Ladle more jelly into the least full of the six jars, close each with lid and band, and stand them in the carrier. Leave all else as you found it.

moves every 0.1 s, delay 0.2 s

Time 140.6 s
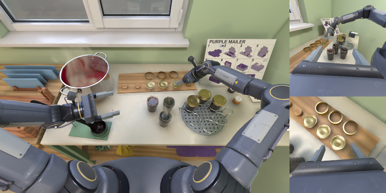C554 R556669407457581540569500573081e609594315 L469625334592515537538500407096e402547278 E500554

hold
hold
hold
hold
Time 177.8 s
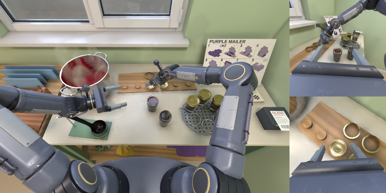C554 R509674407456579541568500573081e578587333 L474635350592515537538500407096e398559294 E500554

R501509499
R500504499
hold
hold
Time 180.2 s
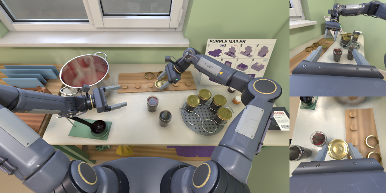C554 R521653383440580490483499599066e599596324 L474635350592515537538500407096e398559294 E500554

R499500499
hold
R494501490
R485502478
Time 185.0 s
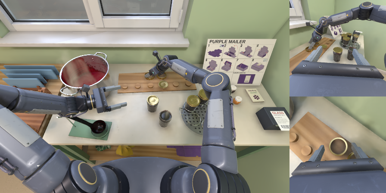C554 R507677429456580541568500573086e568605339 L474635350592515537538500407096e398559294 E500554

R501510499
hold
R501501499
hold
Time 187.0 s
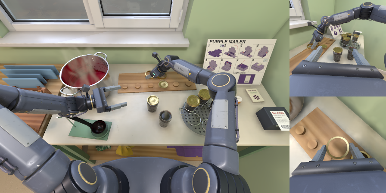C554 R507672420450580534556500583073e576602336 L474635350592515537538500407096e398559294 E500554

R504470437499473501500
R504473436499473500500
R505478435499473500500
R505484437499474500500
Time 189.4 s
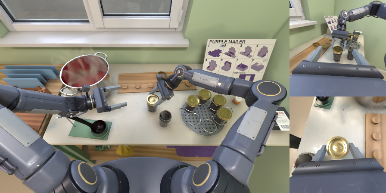C554 R510664363440579485476500597073e602596322 L474635350592515537538500407096e398559295 E500554

hold
hold
hold
R500498498501498499500
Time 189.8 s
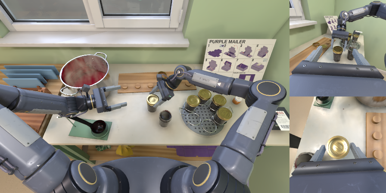C554 R510665363441579485476500597086e602597322 L474635350592515537538500407096e398559295 E500554

R500498498503489493500
R500497499505480487500
R500498499507475485500
R501501498508472484500
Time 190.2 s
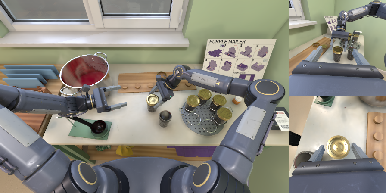C554 R510665362446582483469499595086e599595323 L474635350592515537538500407096e398559294 E500554

R501502498510470485500
R501502499511468487500
R502502500512466490500
R502501500513465492500
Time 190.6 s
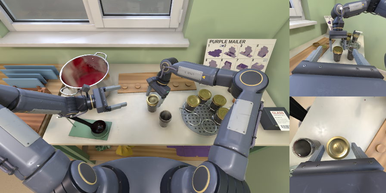C554 R510665362474594477434500575086e587590330 L474635350592515537538500407096e398559294 E500554

R502501499512464494500
R501501500511462496500
R501501500510459498500
R501500500508459500500
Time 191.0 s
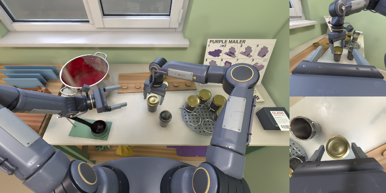C554 R511666362493599486408499538086e579587332 L474635350592515537538500407096e398559294 E500554

R501500500506460501500
R500500500503465501500
R500500499501479500500
R500499499501493500500
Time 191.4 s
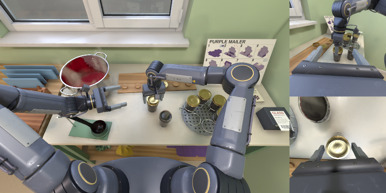C554 R511666363500600498402500479086e580587332 L474635350592515537538500407096e398559294 E500554

hold
R501499499
R501499499500500500460
R501499499500500500460
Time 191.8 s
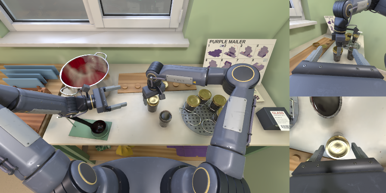C554 R511666363500600501411500454086e580587332 L474635350592515537538500407096e398559294 E500554

R500499499500500500460
hold
R500500499500500500460
R501500499500500500490
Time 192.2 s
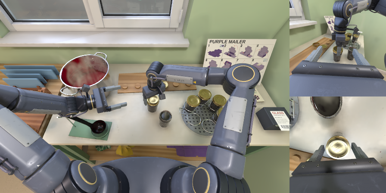C554 R511666363500600500411500454079e580587332 L474635350592515537538500407096e398559294 E500554

R501500499500500500490
R501503499500500500490
R501506499500504500500
R501507499500521500500
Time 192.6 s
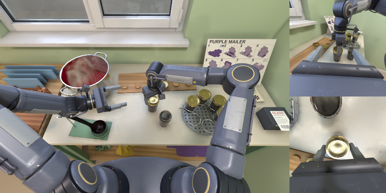C554 R511666363500600500411500454073e580587332 L474635350592515537538500407096e398559294 E500554

R501507499500540500500
R501507499500550501500
R501507499500551501500
R501507499500551500500
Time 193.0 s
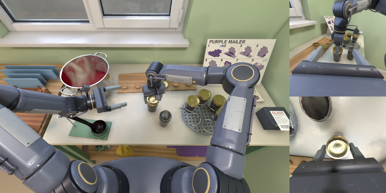C554 R511666363500600501402500482073e579586332 L474635350592515537538500407096e398559295 E500554

R501507499500553501500
R501507499500552501500
R501507499500553501500
R501507499500552501500e496497500
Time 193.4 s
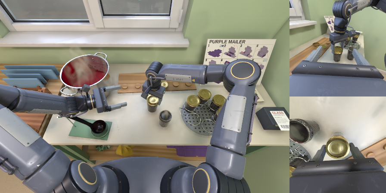C554 R511667363500600500416500554073e577582331 L474635351592515537538500407096e398559295 E500554

R501507499500552501500
R501507499500551500500
R501507499500552500500
R501507499500552500500
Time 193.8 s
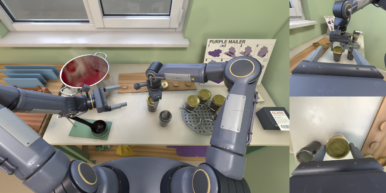C554 R511667363500600500468500595073e575578330 L474635351592515537538500407096e398559295 E500554

R501507499500551500500
R501507499500551500500
R501507499500551500500
R501507499500552500500
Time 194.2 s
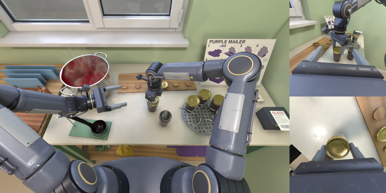C554 R511667363500600500551500586073e572573329 L474635351592515537538500407096e398559295 E500554

R501507499500552500500
R501507499500552500500
R501506499500549500500
R501501499500531500500
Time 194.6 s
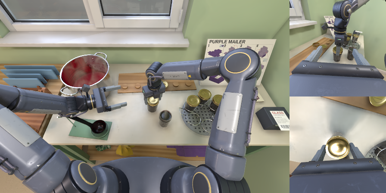C554 R511667363500600500596500529073e568569327 L474635351592515537538500407096e398559295 E500554

R501494499
R501489499500499500500
R500484498501492500500
R498481498501482500500
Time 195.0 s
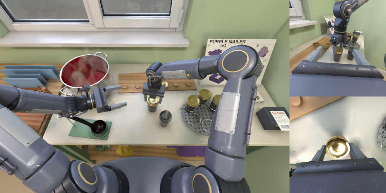C554 R511667363500600500598500482073e566566325 L474635350592515537538500407096e399559294 E500554

R495477497500471500500
R491473495500461500500
R489471494500455500500
R488470493500452500500
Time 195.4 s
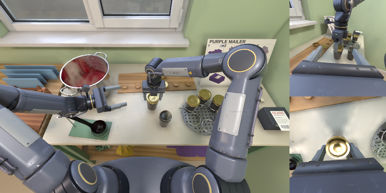C554 R510661362500600500600500502073e567564323 L474635350592515537538500407096e399559294 E500554

R487469493500450500500
R487469492500450501500
R486470492500450501500
R486470492500450500500
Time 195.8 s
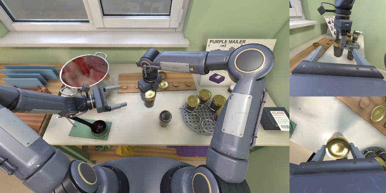C554 R505647360501600500570499571073e569563322 L474635350592515537538500407096e398559294 E500554

R486471491500451500500 L503499498
R485472491500451500500 L512500495
R485474491500453500500 L524500493
R486478492500459500500 L535499501
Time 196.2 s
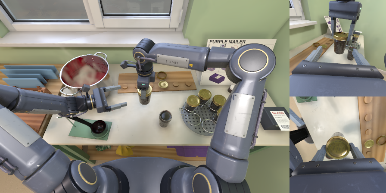C554 R499634356500600500503500600073e568563322 L474635350592515537538500407096e399559294 E500554

R488483493500468500500 L541499510
R493490496500481500500 L539500513
L531500511
L517499505
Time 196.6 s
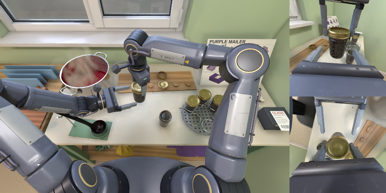C554 R492625353500600500445500584073e565564324 L488635351592515537538500407096e401561300 E500554

R501498498
L501499499
hold
hold
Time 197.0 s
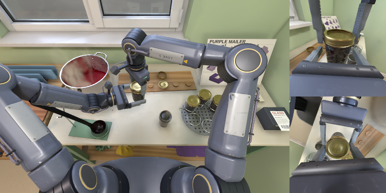C554 R492625353500600500440500580073e564564324 L496635354592515537538500407096e404564305 E500554

hold
hold
L500499499500500500460
L500499499500500500460
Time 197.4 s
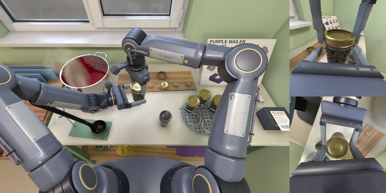C554 R492625353500600500440500580073e565564324 L496635355592515537538500407096e404564305 E500554

L501499499500500500460
hold
L501500498500500500460
L500500498500500500460
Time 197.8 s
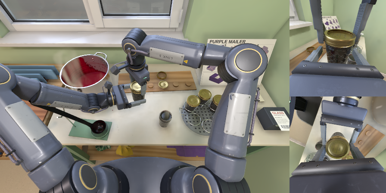C554 R492625353500600500440500580073e565564324 L496635355592515537538500407088e404564305 E500554

L500499499500500500490
L500499499500500500490
R501498499500504500500 L501499499500500500490
R501498499500521500500
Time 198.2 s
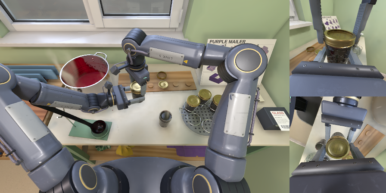C554 R492625353500600500440500580073e565564324 L496635354592515537538500407065e404564305 E500554

R500498499501538500500
R500498499501544500500
R500498499501545501500
R501499499501546501500
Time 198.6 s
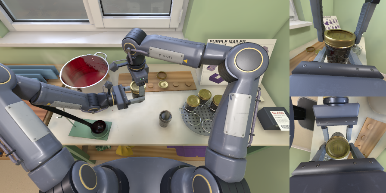C554 R492625353500600500466500594073e564562323 L496635355592515537538500407064e404564305 E500554

R501498499501546500500
R500498499501545500500
R500498499501546501500e496494495
R500498499501546501500
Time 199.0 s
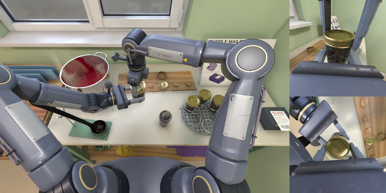C554 R492625353500600500532500595073e562557319 L496635355592515537538500407064e404564305 E500554

R501498499501546501500
R501498499501546500500
R500498499500546501500
R500498499501547501500 L500500499
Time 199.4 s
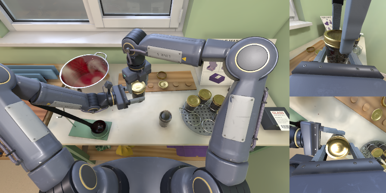C554 R492625353500600500580500561073e560554317 L496635355592515537538500407064e404563305 E500554

R500498499501546500500
R501498499500545500500
R501498500500545501500
R501498500501544501500
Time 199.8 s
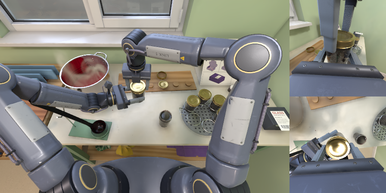C554 R492625353500600500600500497073e558550313 L496635354592515536537500407064e404563305 E500554

R501498499501538500500
R500498499500523500490
R500498499500510501490
R500499500501504501490
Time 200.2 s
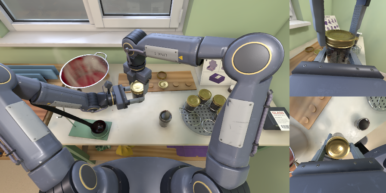C554 R492625353500600501576500435074e555547310 L496635354592515535536500407063e404563305 E500554

hold
hold
R500499499500504501500
hold
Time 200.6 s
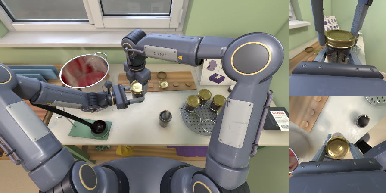C554 R492625353500600501573500431073e555547310 L496635354593515534535500406063e404564306 E500554

hold
L501498500501496500533
hold
hold
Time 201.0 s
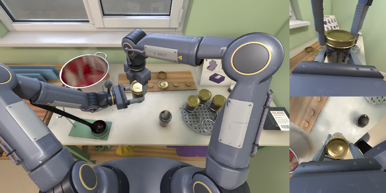C554 R492625353500600500572500431073e555547310 L496635354593515534535499406063e404564306 E500554

hold
hold
hold
R505497500500498500500
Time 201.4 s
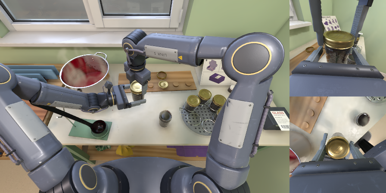C554 R492625353499600501570501428073e555547310 L496635354592515536537500407096e404563305 E500554

R520496506500493500500
R537495511500487500500
R550497509500482500500
R556501502500478499500 L501499499
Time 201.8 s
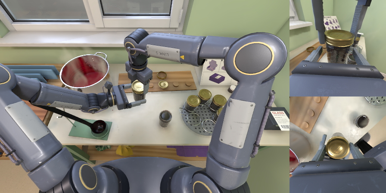C554 R493625353499600500572501430073e558547310 L496635354592515537538500407096e404563305 E500554

R558506493500476499500
R556509487500477500500
R557512483500476500500
R555512481500476500500
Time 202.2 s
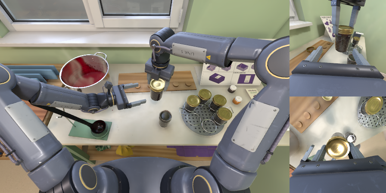C554 R517626356500600500590500457073e572546304 L496635354592515537538500407096e404563305 E500554

R556513481500476499500
R556513481500477500500
R555512480500477500500
R553510481500477499500
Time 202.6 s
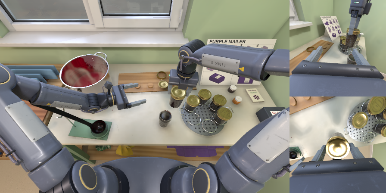C554 R538631350499600500599501487073e585543291 L496635354592515537538500407096e404563305 E500554

R544506485500480499500
R535503488500485500500
R518500493500492500500
R505499497
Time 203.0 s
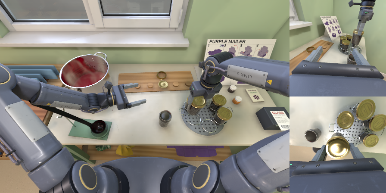C554 R564637342500600500597500523073e590541279 L496635355592515537538500407096e404563305 E500554

hold
hold
hold
hold
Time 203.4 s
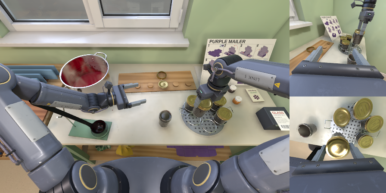C554 R569638341500600500595500530073e591540276 L496635355592515537538500407096e404563305 E500554

hold
hold
R500510499
R500524500
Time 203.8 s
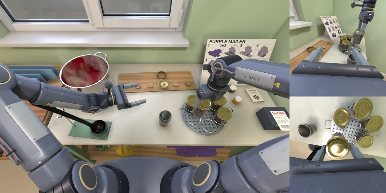C554 R568638341500600500595500530073e591540276 L496635355592515537538500407096e404563305 E500554

R500534500
R500536499
R500535498
R500532498
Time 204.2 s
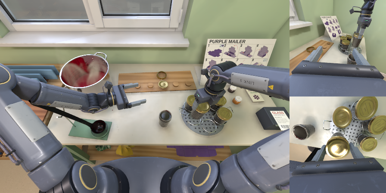C554 R569648341500600500595500530073e593544282 L496635355592515537538500407096e404563305 E500554

R500525499
R499518499
R499512499
R500507499
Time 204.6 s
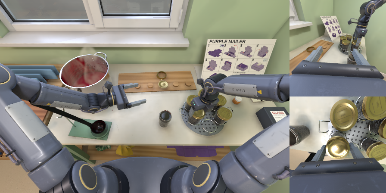C554 R569661341500600500595500530073e596550291 L496635355591515537538500407096e404563305 E500554

R500503499
hold
hold
R500501499500500500510
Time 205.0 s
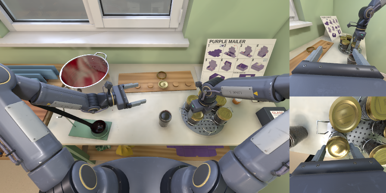C554 R569666341500600501595500530073e597552294 L496635355592515537538500407096e404563306 E500554

R500501499500500500508
hold
hold
R500501499
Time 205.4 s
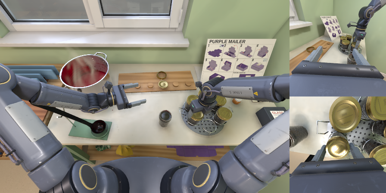C554 R569666341500600501595500530073e597552294 L496635355592515537538500407096e404564306 E500554

hold
R500497499 L497499498
R500485499 L486499497
R498474502 L473499494
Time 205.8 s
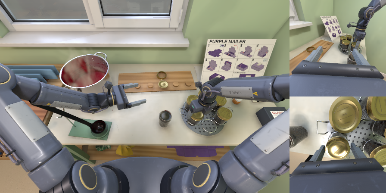C554 R569667341500600500595500530081e597552294 L496635355592515537538500407096e404563305 E500554

R490474516504497501500 L463499492
R481481533509495503500 L459500492
R475488548513494505500 L464500493
R470494557515493506500 L472500494
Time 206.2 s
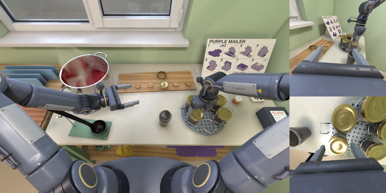C554 R567658344499600503595500532081e595549290 L486635353591515537538500407096e401561300 E500554

R468499559515492506500 L485500496
R467503558515492506500
R468508558515492507500
R468513558515492508500 L501499499
